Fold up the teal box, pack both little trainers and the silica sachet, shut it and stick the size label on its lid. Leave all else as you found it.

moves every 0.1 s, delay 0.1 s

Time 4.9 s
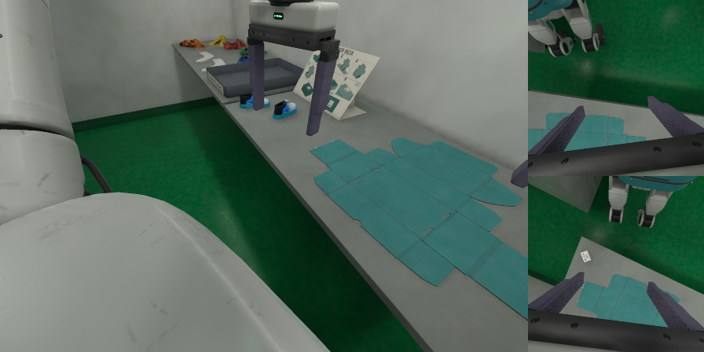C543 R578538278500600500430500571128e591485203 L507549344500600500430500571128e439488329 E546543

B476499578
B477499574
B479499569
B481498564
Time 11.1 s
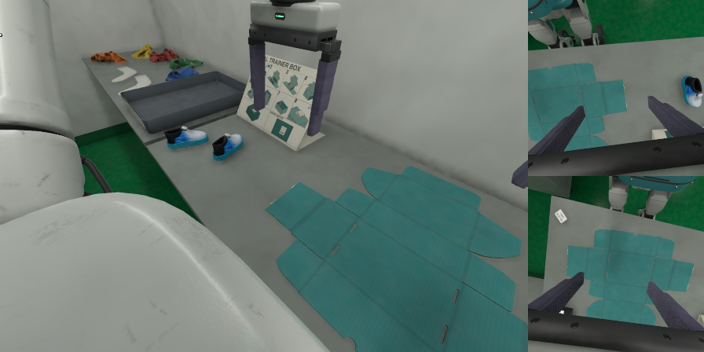C543 R578538278500600500430500571128e591485206 L507549344500600500429500571128e435487326 E546543

E406517
E383522
E375523
E385522
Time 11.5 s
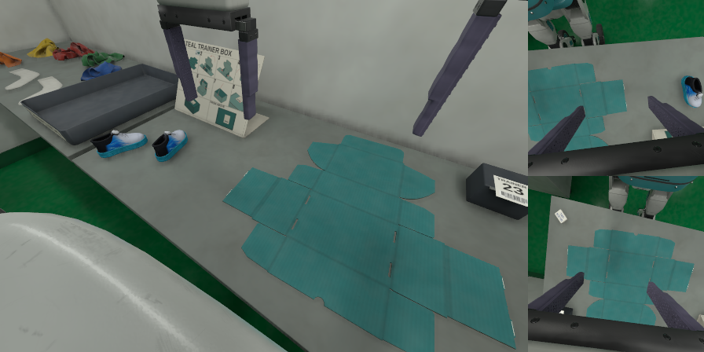C546 R558537303500600500410500544128e594484238 L469548341500600500410500543128e406486300 E526547

E411517
E447510
hold
hold
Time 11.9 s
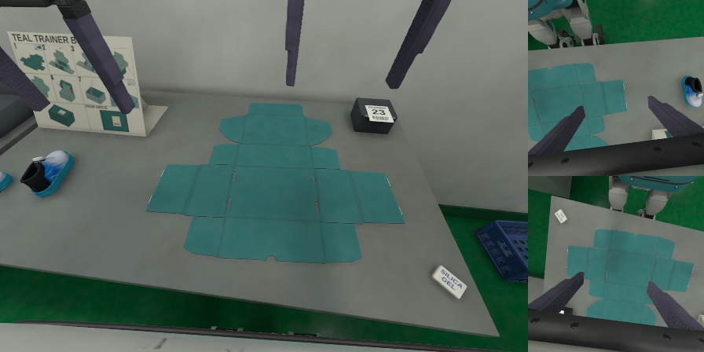C551 R523536322500600500400500503128e582483278 L427546320500600500400500502128e386485256 E502551

hold
hold
hold
hold
R503508497500514500500
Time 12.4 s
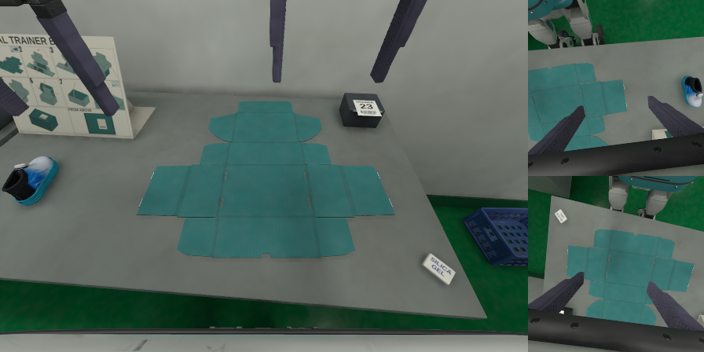C551 R520536322500600500400500499128e581482280 L424546317500600500400500499128e386485253 E500552

R507517493500529500495
R508520492500535500500e510496491
R508520492500535500492e508495490
R507520491499534500500e507495491
